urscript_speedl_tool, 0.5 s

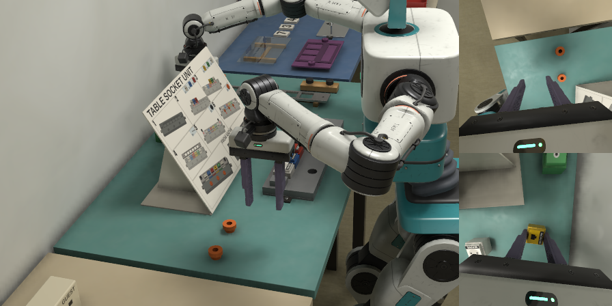R -149 932 1938, 0 100 0, -86 0 51, 44. L 21 842 1264, 0 100 0, -95 0 32, 57. Base. Camera 965, -3 49 87, 100 7 0

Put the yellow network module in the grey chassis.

speedl(in_tool([-0.028, -0.057, -0.138, -0.01, 0.00, -0.54]), a=5) # right
rq_move(188) # right
speedl(in_tool([0.000, 0.000, 0.000, 0.00, 0.00, 0.00]), a=5) # left
rq_move(142) # left
set_base([0.000, 0.000, 0.000])
